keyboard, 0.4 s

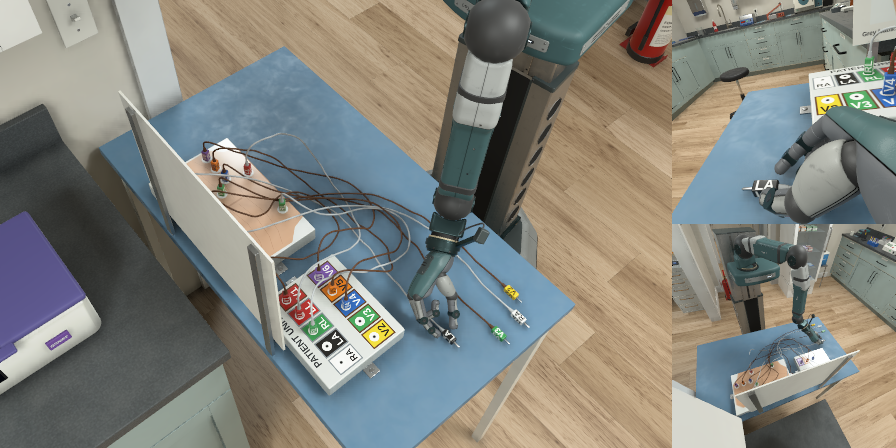R 210 1178 555, 38 62 -68, -89 6 -45, 9, tips 15 29 124, 15 64 125, 7 43 74. Base. Camera 1199, 1 83 55, 100 -1 0

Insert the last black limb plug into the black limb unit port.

> d5 f8 s6 q1 x6 thumb -1 -1 1 index -1 0 1 middle 0 0 1
